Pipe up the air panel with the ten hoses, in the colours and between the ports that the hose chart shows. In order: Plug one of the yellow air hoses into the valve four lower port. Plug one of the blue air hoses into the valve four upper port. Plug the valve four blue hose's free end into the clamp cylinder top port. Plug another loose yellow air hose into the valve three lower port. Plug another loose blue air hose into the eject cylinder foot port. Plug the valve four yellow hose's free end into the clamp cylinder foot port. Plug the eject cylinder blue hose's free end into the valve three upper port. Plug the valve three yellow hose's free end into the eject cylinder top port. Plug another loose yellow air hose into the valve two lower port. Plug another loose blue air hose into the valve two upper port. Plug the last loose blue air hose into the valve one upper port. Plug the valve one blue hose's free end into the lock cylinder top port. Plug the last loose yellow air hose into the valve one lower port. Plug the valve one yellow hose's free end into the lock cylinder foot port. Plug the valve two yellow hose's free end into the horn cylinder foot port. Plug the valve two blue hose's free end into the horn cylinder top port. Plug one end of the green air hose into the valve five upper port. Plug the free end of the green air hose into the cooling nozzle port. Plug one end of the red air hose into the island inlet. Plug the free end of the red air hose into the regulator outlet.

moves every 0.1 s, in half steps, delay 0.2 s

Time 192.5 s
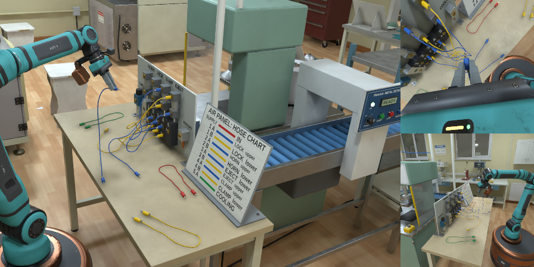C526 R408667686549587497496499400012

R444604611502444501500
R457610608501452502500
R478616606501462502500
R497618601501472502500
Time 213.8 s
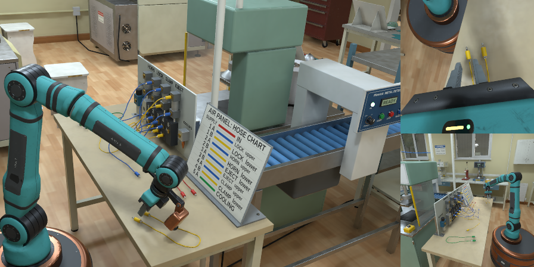C526 R456731563458587526553501585026

R485534510501500498500
R482542514
R482544514
R480542513
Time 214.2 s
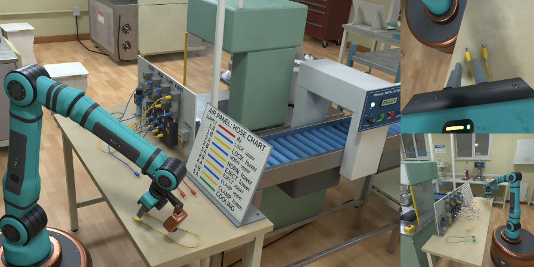C526 R454736564458587526553500585026

R483532510
R486522506
R493510504
hold
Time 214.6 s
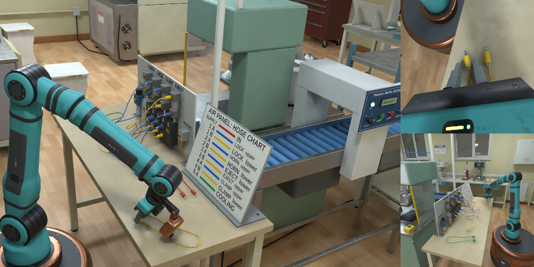C526 R452743566459587526553500585026

hold
R498496499500500500474
hold
hold
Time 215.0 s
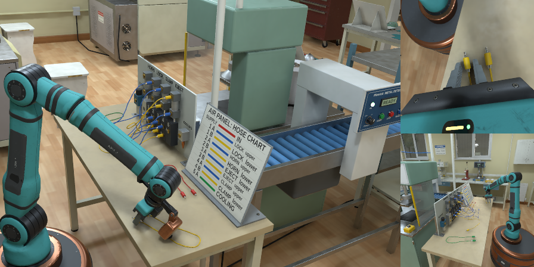C526 R451744566459587526553500585022

hold
R498498501
hold
hold
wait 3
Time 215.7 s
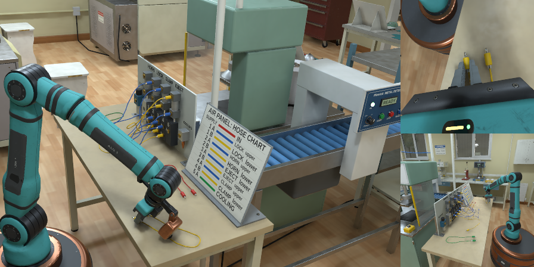C526 R451744567459587526553500585012

R496498499
R494496498
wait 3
R500494500
R501470502
R505438504501496498500
